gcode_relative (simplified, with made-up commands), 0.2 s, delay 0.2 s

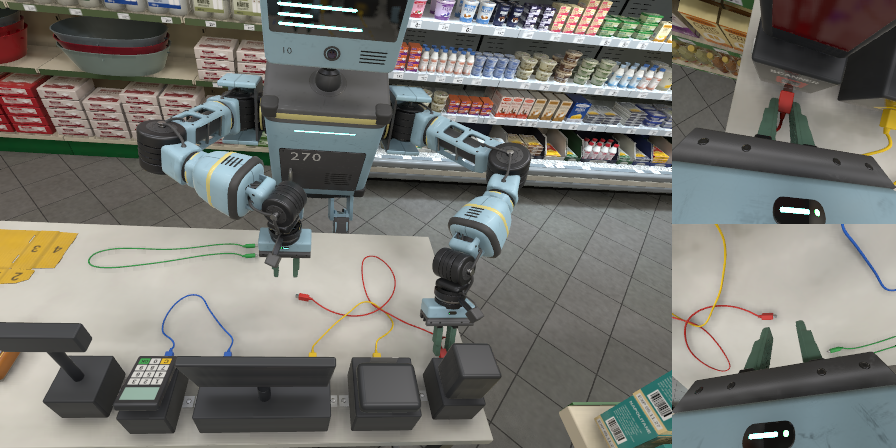R 511 -84 1001, 0 1 -100, 1 -100 -1, 34. L 653 290 906, 49 1 -87, 4 -100 1, 17. Base. Camera 1048 -44 1665, -73 9 -68, 3 100 9

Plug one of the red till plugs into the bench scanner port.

T2 G91 G1 X8.0 Y-0.2 Z-0.2 A0.0 B0.0 C0.0 S0.0
